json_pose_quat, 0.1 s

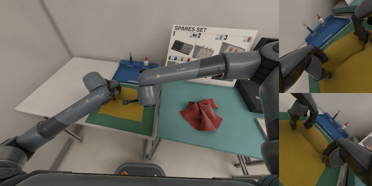R 465 5 769, 1 1 -100, 100 7 1, 0, tips 18 44 121, 25 59 124, 6 59 123, -14 43 56. L 518 158 769, -1 1 -100, -97 23 1, 42, tips 17 -17 124, 26 -76 124, 6 -76 124, -13 -40 67. Base. Head 2 50. Camera 127 3 1257, 64 2 -77, 3 -100 0
{"right": {"position": [0.465, 0.005, 0.769], "rotation": [0.001, -0.684, -0.730, -0.008], "gripper": 0.000, "thumb": [0.018, 0.044, 0.121], "index": [0.025, 0.059, 0.124], "middle": [0.006, 0.059, 0.123], "ring": [-0.014, 0.043, 0.056]}, "left": {"position": [0.518, 0.158, 0.769], "rotation": [0.000, -0.622, 0.783, 0.009], "gripper": 0.042, "thumb": [0.017, -0.017, 0.124], "index": [0.026, -0.076, 0.124], "middle": [0.006, -0.076, 0.124], "ring": [-0.013, -0.040, 0.067]}, "base": [0.000, 0.000, 0.000], "head": [0.033, 0.872]}

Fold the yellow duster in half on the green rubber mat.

{"right": {"position": [0.465, 0.005, 0.768], "thumb": [0.020, 0.064, 0.111], "index": [0.024, 0.045, 0.119], "middle": [0.006, 0.049, 0.118], "ring": [-0.013, 0.043, 0.056]}, "left": {"position": [0.516, 0.159, 0.769], "rotation": [0.015, -0.622, 0.783, -0.008], "gripper": 0.035, "thumb": [0.017, -0.023, 0.124], "index": [0.026, -0.072, 0.125], "middle": [0.006, -0.071, 0.124]}}
